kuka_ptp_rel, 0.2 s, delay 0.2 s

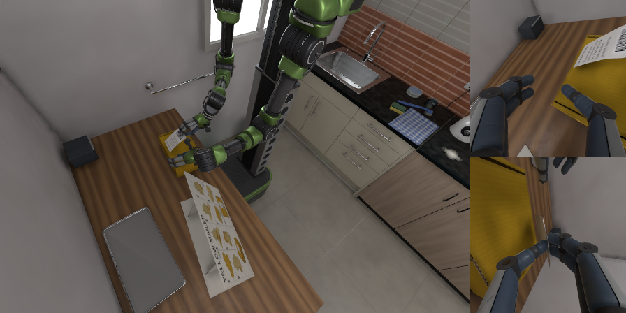R joints -48 -13 116 -23 -84 50, 463 -14 999, 94 -6 -34, 34 -2 94, 0, tips 0 -7 144, 12 7 146, -12 7 146. L joints 6 6 97 49 -111 3, 561 101 992, 54 -63 -56, -84 -37 -39, 42, tips 0 30 146, 12 -29 147, -12 -29 147. Torso joints 732. Base. Camera 738 666 1834, -41 -42 -81, -81 58 11

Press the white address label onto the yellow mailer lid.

R: PTP_REL {A1 0.08, A2 0.19, A3 -0.77, A4 1.77, A5 -1.31, A6 -0.20}
R: GRIP(0.5)
L: PTP_REL {A1 -5.22, A2 -0.43, A3 -1.36, A4 -0.42, A5 5.38, A6 2.53}
